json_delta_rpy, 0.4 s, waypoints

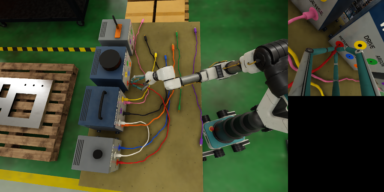R 611 -470 54, 75 -29 -60, -14 -95 28, 10, tips 0 -13 198, 7 4 198, -12 6 198. Base. Camera 541 16 1089, 2 -34 -94, -96 27 -12

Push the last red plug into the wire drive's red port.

{"arm": {"position": {"x": 4.5, "y": -1.8, "z": 0.3}, "grip": 0.00, "thumb": {"thumb_x": -1.0, "thumb_y": 8.5, "thumb_z": -3.0}, "index": {"index_x": -0.8, "index_y": -0.1, "index_z": 0.1}, "middle": {"middle_x": 12.1, "middle_y": -12.0, "middle_z": -6.0}}}
